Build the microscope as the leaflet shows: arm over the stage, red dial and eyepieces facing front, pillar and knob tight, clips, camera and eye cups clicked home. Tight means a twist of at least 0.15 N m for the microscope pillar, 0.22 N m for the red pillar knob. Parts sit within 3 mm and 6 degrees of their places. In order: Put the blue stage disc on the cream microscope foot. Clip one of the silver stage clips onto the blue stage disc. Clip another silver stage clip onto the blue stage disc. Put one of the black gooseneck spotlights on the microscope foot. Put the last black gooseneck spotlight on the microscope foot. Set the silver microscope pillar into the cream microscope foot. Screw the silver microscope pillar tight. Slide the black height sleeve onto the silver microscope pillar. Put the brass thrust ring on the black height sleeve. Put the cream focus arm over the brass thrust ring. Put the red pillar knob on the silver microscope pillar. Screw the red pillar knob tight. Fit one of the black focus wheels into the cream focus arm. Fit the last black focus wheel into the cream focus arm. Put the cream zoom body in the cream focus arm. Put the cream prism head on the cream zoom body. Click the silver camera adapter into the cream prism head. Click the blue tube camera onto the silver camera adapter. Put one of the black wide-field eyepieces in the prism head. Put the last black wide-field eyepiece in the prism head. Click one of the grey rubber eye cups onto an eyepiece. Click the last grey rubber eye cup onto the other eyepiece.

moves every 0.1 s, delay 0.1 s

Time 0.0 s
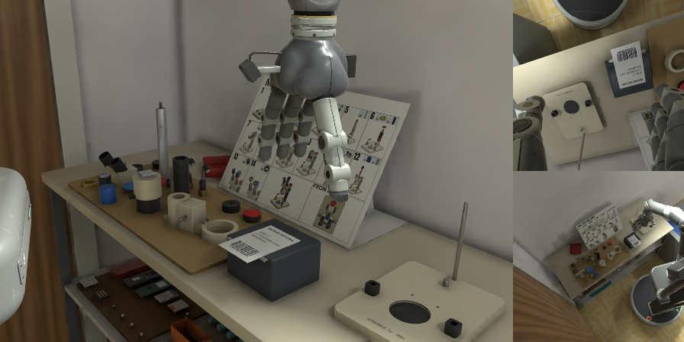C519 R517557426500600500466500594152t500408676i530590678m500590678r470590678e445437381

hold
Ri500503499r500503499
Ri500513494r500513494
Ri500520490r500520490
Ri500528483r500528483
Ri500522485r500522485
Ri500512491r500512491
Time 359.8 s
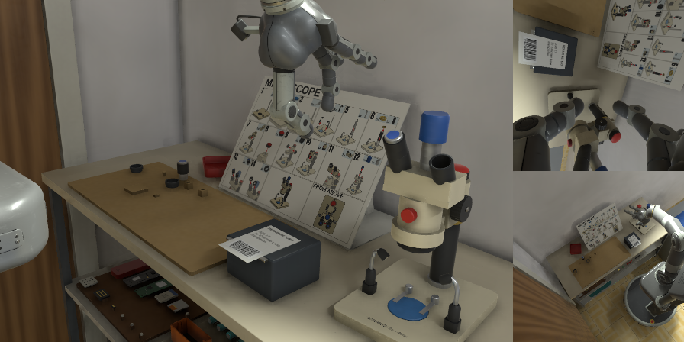C519 R520543446530590532559456568042t500466676i530624657m500531678r470625657e419430395

R471512550498505505500
R472511550498505505500
R472511550498505505500
R471511551498504505500
R471511550498504505500
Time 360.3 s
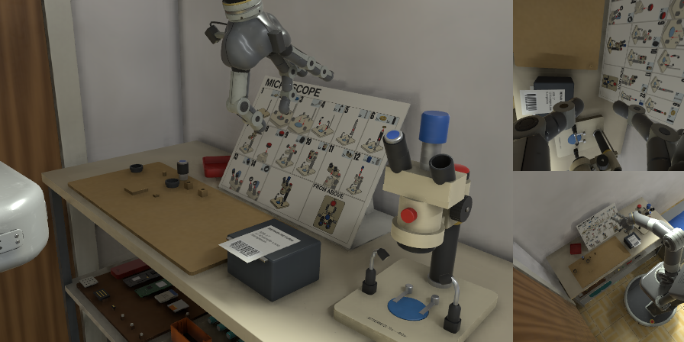C519 R504549473525594525569465564042t500466676i530624657m500531678r470625657e420432405

R471512550497505505500
R472512550497505504500e497511537
R472512550498505504500
R471511550498505504500
R472511550498505504500
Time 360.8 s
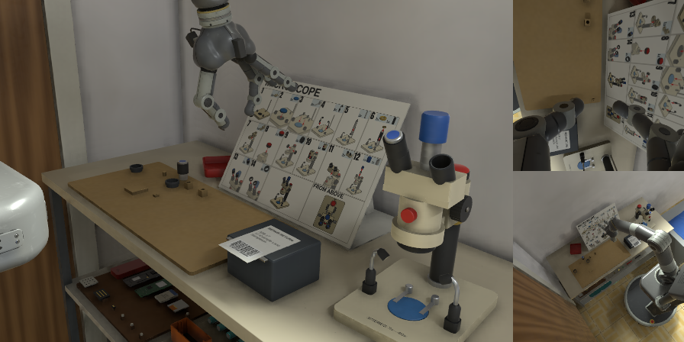C519 R488556501518597517578475558042t500466676i530624657m500531678r470625657e420437424

R472512550498504504500
R471512550497504504500
R471511549497505504500
R472511550498505504500
R472512550498505504500
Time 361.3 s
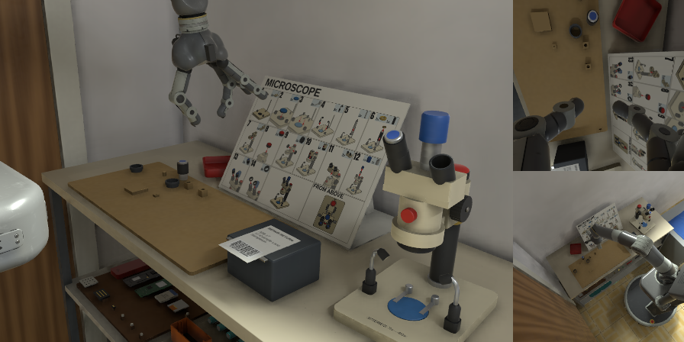C519 R472563529512599509585485551042t500466676i530624657m500531678r470625657e418449445

R472513550498505504500
R471513550498504503500
R474519546498504503500
R479531538498504503500
R486540526499503502500
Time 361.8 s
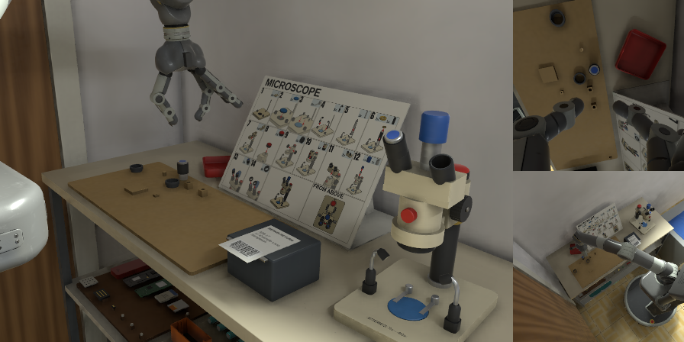C519 R457572555506600503590493544042t500466676i530624657m500531678r470625657e416469465

R493543513500501501500
R498538504
R501530500
R502519499
R501508499
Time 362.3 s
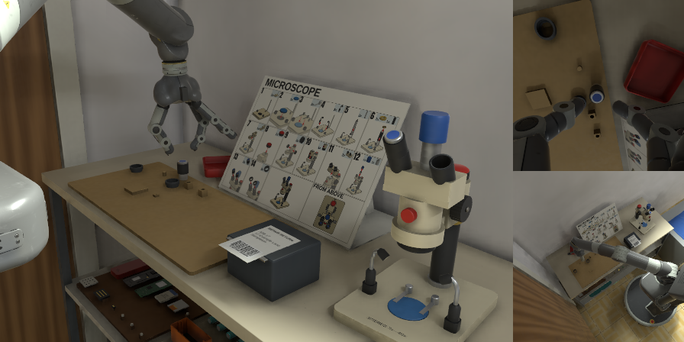C519 R454592561504600501591496542042t500466676i530624657m500531678r470625657e417485475

hold
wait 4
R500500499
hold
hold
hold
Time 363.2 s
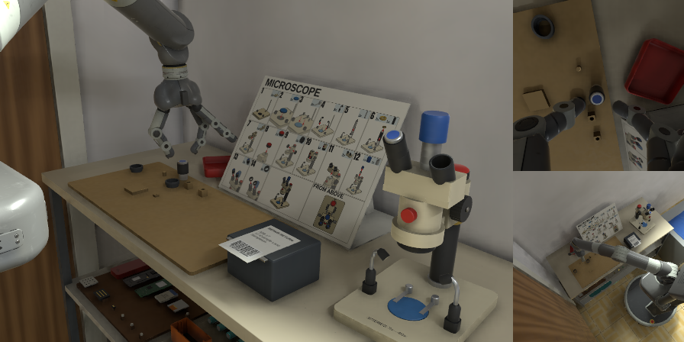C519 R454593560505600502591495542042t500466676i530624657m500531678r470625657e417485475

R500513500
R500526500e498514506
R500527500
R500520500
R501510499
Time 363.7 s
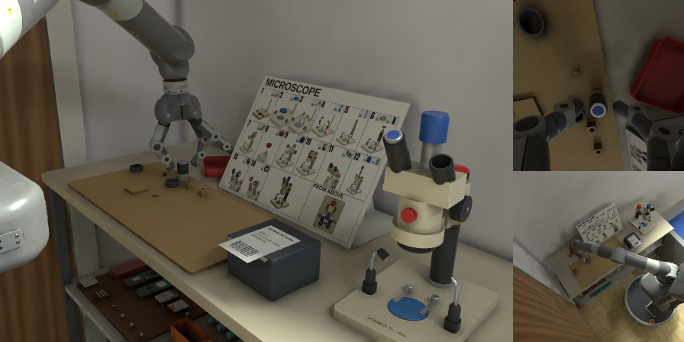C519 R454602561504600502591495542042t500466676i530624657m500531678r470625657e417489477

hold
hold
hold
R500500500t500504500m500496500
Rm500495500
Rt500504500m500495500
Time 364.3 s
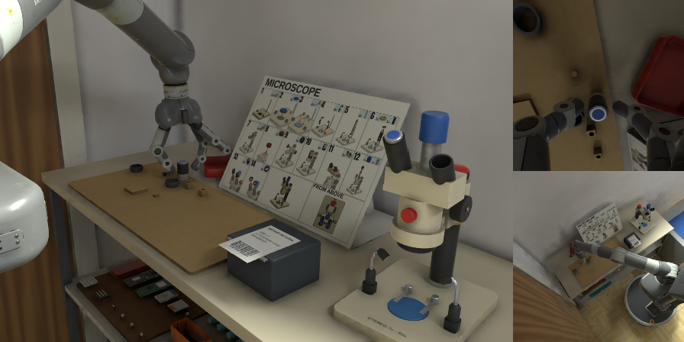C519 R454604560505600502591495542041t500467676i530624657m500531678r470625657e417491477

Rt500504500m500495500
Rt500504500m500495500
Rt500504500m500495500
Rt500504500m500495500
Rt500499500m500499500
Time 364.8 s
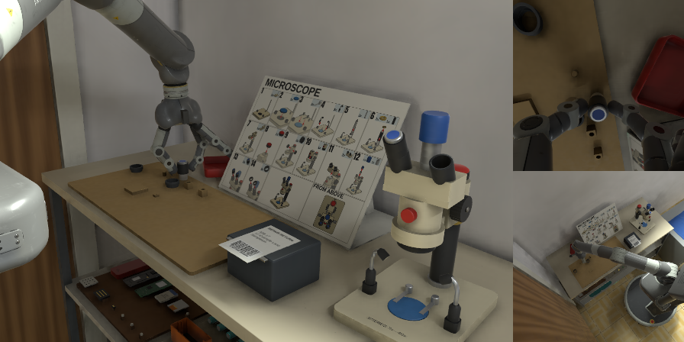C519 R454604560505600502591495542027t500473676i530624657m500523678r470625657e417491477

Rt500505499i500497502m500491497r500498501
Rt500511496i500494505m500483493r500495504
Rt500515495i500492506m500477491r500493506
Ri500492506r500492506
Rt500515495i500492506r500492506
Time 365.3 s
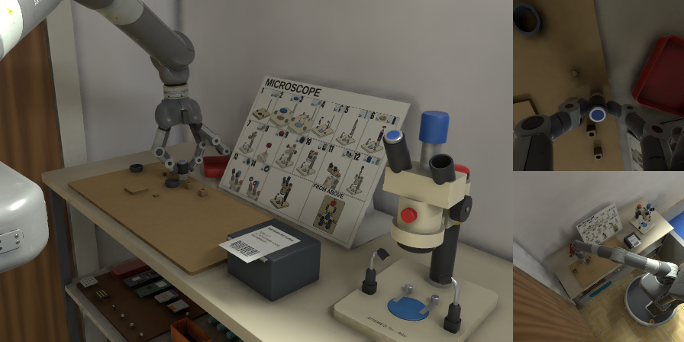C519 R454604560505600502591495542023t500474675i530618662m500520677r470619662e417491477

Ri500492505r500492506
Ri500492505r500492505
R500498500i500492505r500492505
R500488500i500494504r500492505
R500476500i500494504r500492505
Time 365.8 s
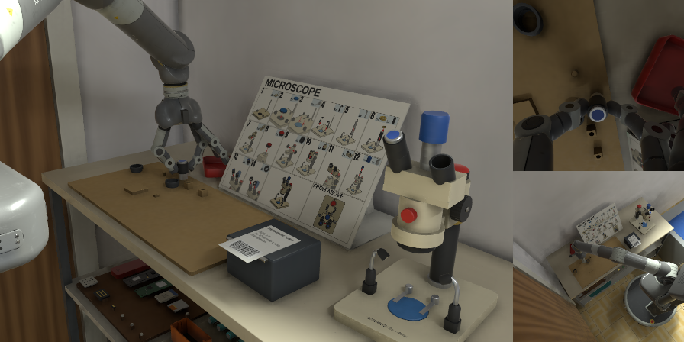C519 R454603560505600502591495542023t500475675i530606670m500521677r470606670e417491477

R500461500i500493504r500492504
R500450499i500493504r500495502
R501443497i500493504r500497501
R504443492500500500500r500496501
R512450480501501499500
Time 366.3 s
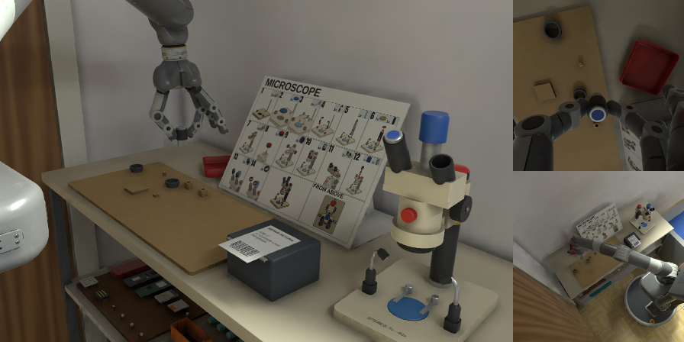C519 R454579560505600503591495542023t500475675i530596676m500521677r470597675e416479472

R520460466502501498500
R525471456502501497500
R528480452502501497500
R529485451502502497500
R530485450503502497500
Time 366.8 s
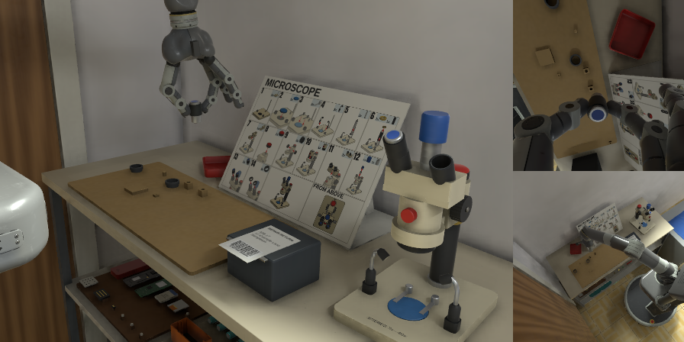C519 R467561539510599508591488540023t500475675i530595677m500521677r470594676e415457455

R529484449503502497500
R529484450502502497500
R530485450502501497500
R530485450502501497500
R529485450503502497500
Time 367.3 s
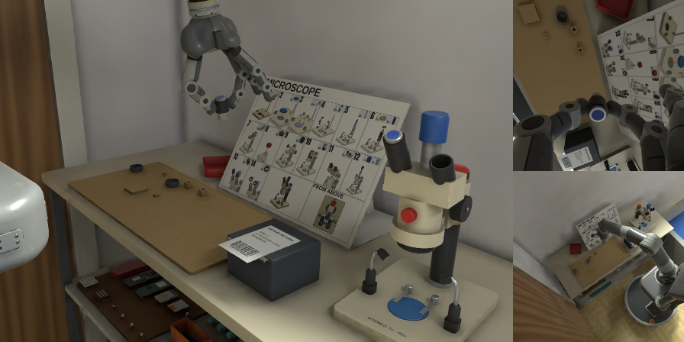C519 R483553511516598514591480536023t500475675i530595677m500521677r470594676e417442434

R529485451503502497500
R529485451503501497500
R529485450503501497500
R529485450502502497500
R529484451502502497500
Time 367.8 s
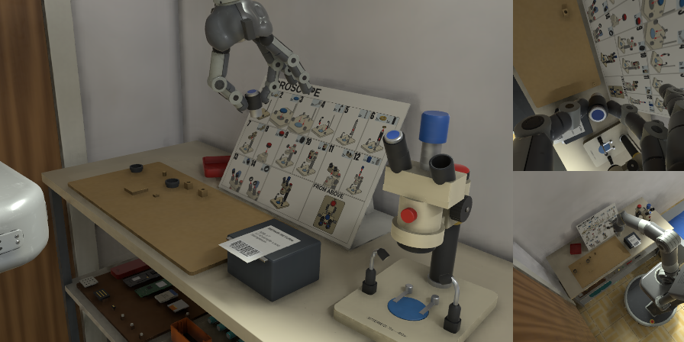C519 R499544483522595520591472532023t500475675i530595677m500521677r470594676e418433413

R530485451503502497500
R530485450503502497500
R529485450503502498500
R529485451503501498500
R529485450503501497500
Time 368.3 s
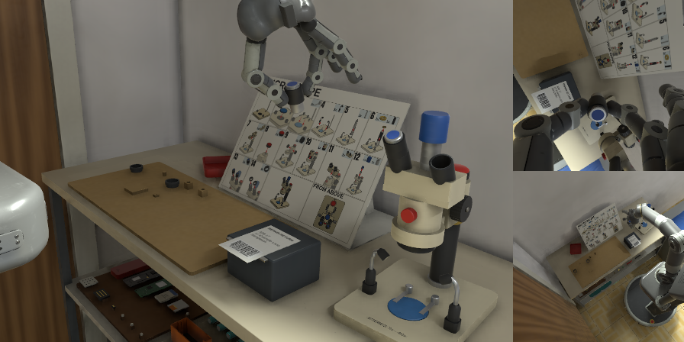C519 R516536456527593525590466528023t500475675i530595677m500521677r470594676e417430398

R530485450503502497500
R530485450503502497500
R529485451503502497500
R529485451504502497500
R529486451504502497500
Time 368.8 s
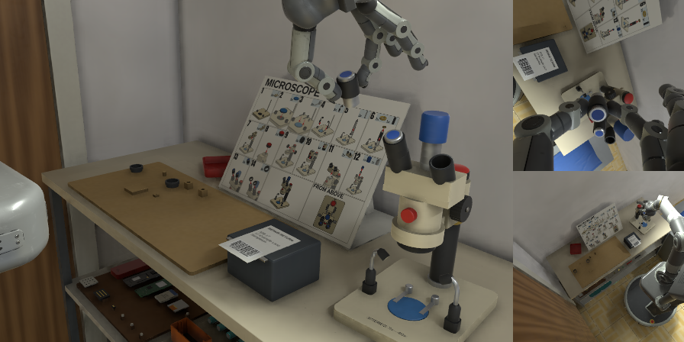C519 R532527428533589531589459523023t500475675i530595677m500521677r470594676e418430392

R530486451503501497500
R529488451503501497500e521504512
R527500454503502497500e527507514
R524514463503501497500
R517529481
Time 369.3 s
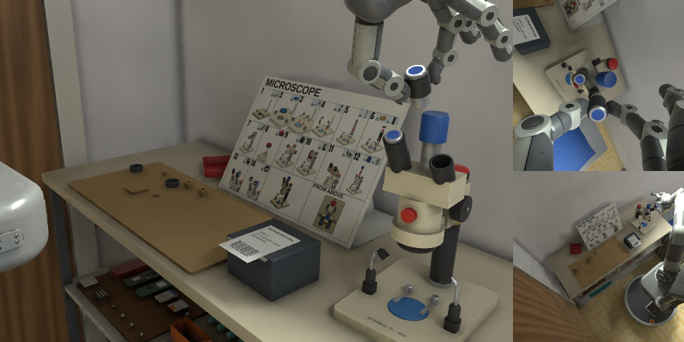C519 R548524402538585536587454518023t500475675i530595677m500521677r470594676e428432397

R510537499
R507534509
R506524509
R503513505
hold
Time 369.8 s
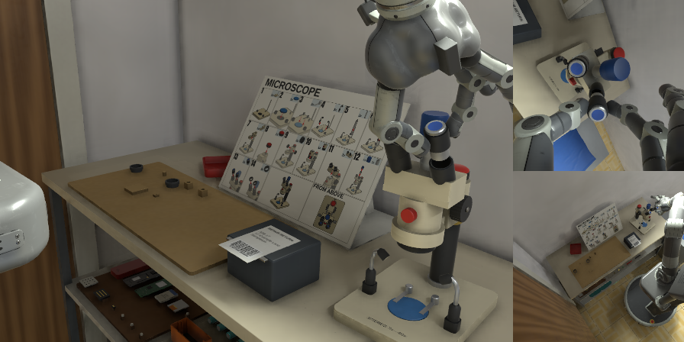C519 R553539402539585536586453517023t500475675i530595677m500520677r470594676e441437402

hold
hold
hold
R502501501
R503503502501500501500
R503504502
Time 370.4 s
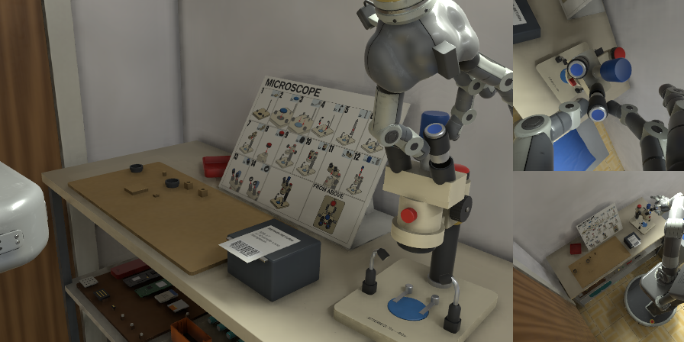C519 R553540402539584536586452517023t500475675i530595677m500521677r470594676e442437403

R502504502
R501504502
R501504502
R502505503
R502505502
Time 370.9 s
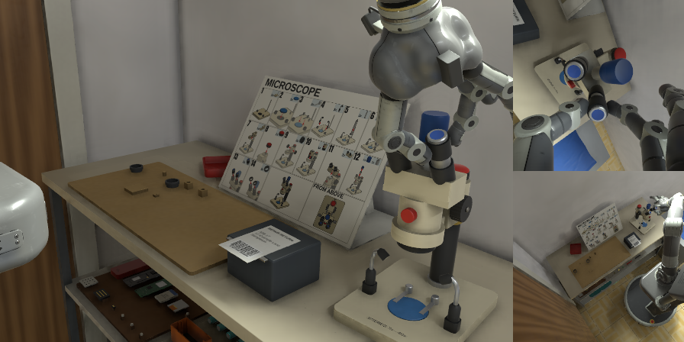C519 R555542403539585537587453517023t500475675i530595677m500520677r470594676e444439404

R502504502
R502504502
R501504502
R501504502
R501502501
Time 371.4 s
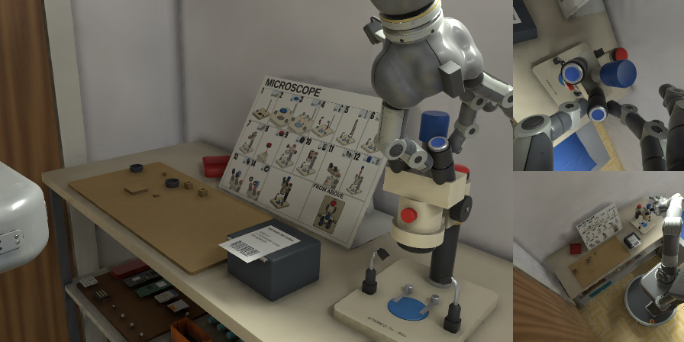C519 R556545404539585537587453517023t500475675i530595677m500520677r470594676e446439405

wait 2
Rt500508498m500489497
Rt500499500m500499500
Rt500498500m500501500
Rt500497500m500502500
Rt500497500m500503500
Rt500492500i500509496m500510500r500509496
Rt500491500i500517491m500511500r500519490
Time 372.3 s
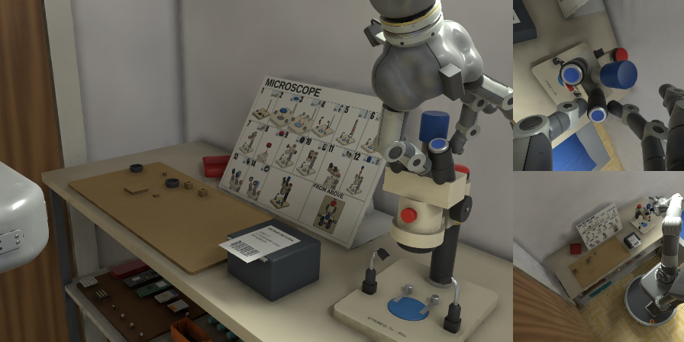C519 R556545405539585537587453517029t500471676i530595677m500523678r470594676e446440405

Rt500494500i500517490r500518490
Ri500514491r500516489
Ri500511491r500513491
R497493497i500510491r500510493
R492481492i500505496r500506495
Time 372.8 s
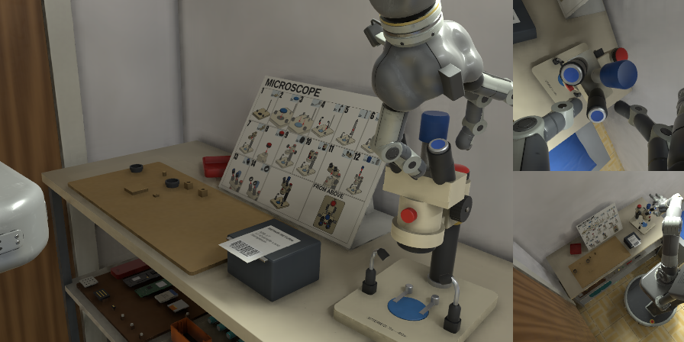C519 R556545405539584537587453517047t500464676i530617664m500534678r470618662e446440405

R483472494i500504497
R473470502499500501500r500502498
R467482518498500503500i500505496
R466500534497500503500i500505496
R467513545497500504500
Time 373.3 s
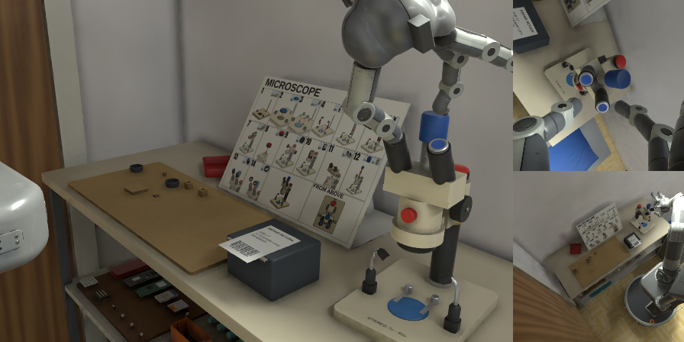C519 R545533406538585536587454517047t500464676i530621660m500534678r470624657e431433399

R467516547497500504500
R467515546497501503500
R466515545497501503500
R466516546497500504500
R467516546497500504500
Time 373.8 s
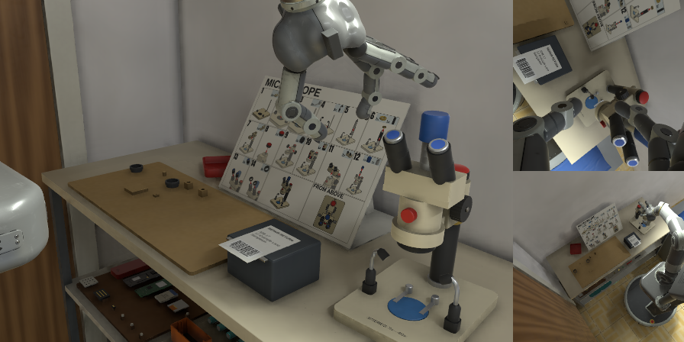C519 R526541431533589530590460518047t500464676i530625657m500534678r470625657e419430395

R467515546498500503500
R467515545498501503500
R467515545497501503500
R467516546497500504500
R466516546498500504500e497504526
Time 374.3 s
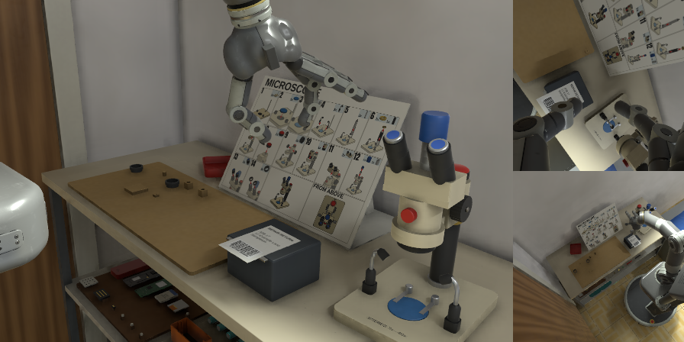C519 R508550456528593525592467519047t500464676i530625657m500534678r470625657e417430399

R467515546498501503500e495505528
R465516548498501503500e495506530
R466516546498500503500
R467516544498500503500
R467515545498500503500
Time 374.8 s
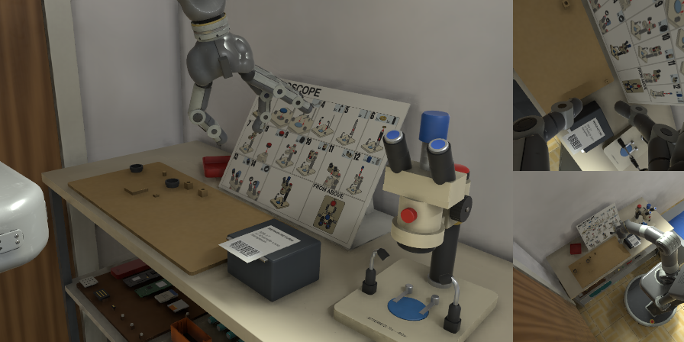C519 R489559481523595520594474519047t500464676i530625657m500534678r470625657e415434415

R467515546498500503500
R467515545498501503500
R467516545498501503500
R467516546498500503500
R467516546498500503500
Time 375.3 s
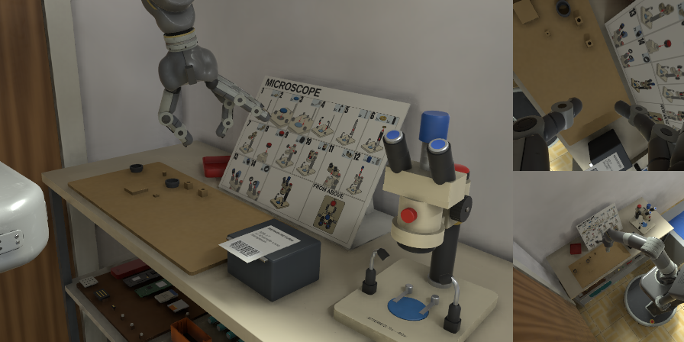C519 R471568507518597515596480519047t500464676i530625657m500534678r470625657e410441434

R468515545498500503500
R467515545498500503500e488525533
R467516546498501503500e487528533
R467516546498501503500e490529532
R468515545498500503500e492531530
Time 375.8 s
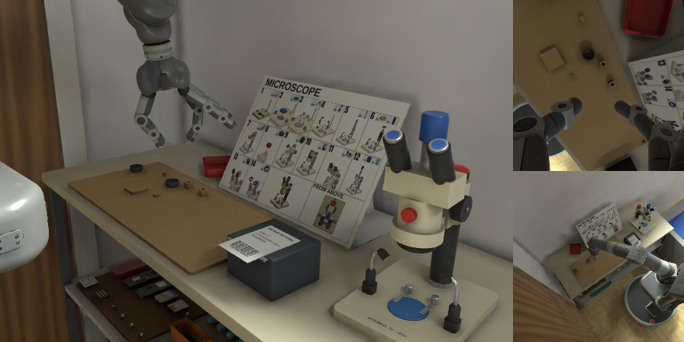C519 R452577532512599509597486519047t500464676i530625657m500534678r470625657e404455453

R467515545498500504500
R467516545498500503500
R468516545498501503500
R467516545498501503500
R471516542499500503500
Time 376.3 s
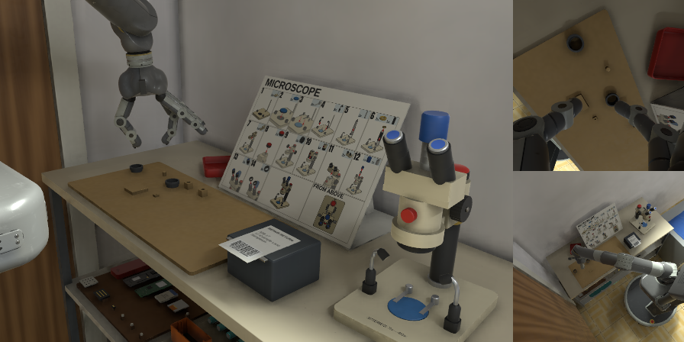C519 R434586557506600503598493518047t500464676i530625657m500534678r470625657e400476470

R475517537499500503500
R481517528
R488519517
R495514508501500501500
R500506503
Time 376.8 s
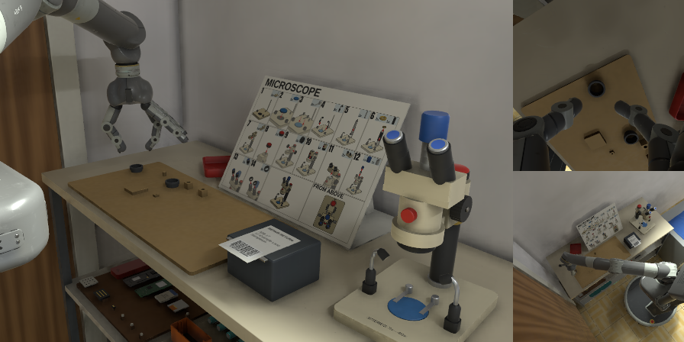C519 R421596575503600500598497517047t500464676i530625657m500534678r470625657e401500481

R501500501
hold
hold
R501513500
R501526500
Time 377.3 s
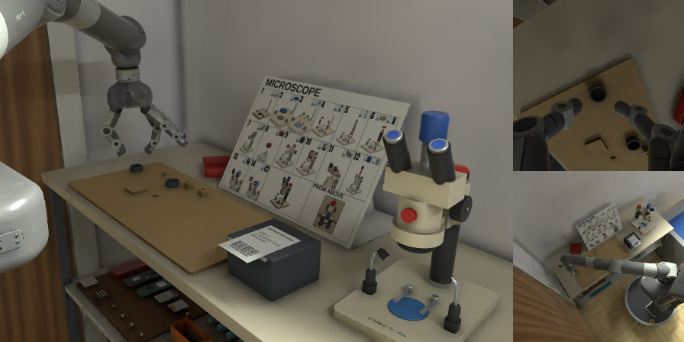C519 R421597576502600500598498517047t500464676i530625657m500534678r470625657e402502482

R500528500
R500520501
R500510500
hold
hold
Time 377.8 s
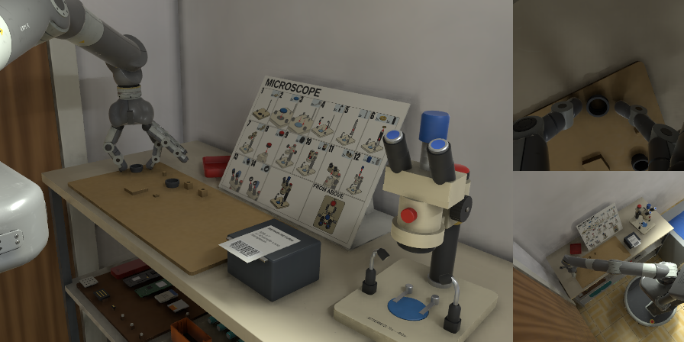C519 R421608576502600500598498517047t500464676i530625657m500534678r470625657e403509483

Rt500503500m500496500
Rt500504500m500495500
Rm500495500
R501500500t500504500m500495500
Rt500504500m500495500
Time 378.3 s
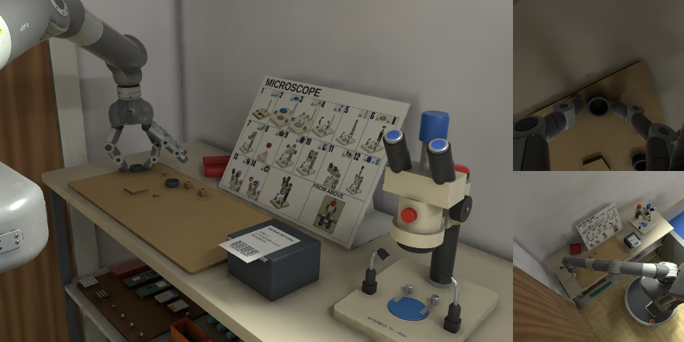C519 R421608576502600500598498517040t500466676i530625657m500529678r470625657e403508483

Rt500504500m500495500
Rt500505500m500495500
Rm500495500
Rt500501500m500499500
Rt500503499i500498502m500495498r500498502
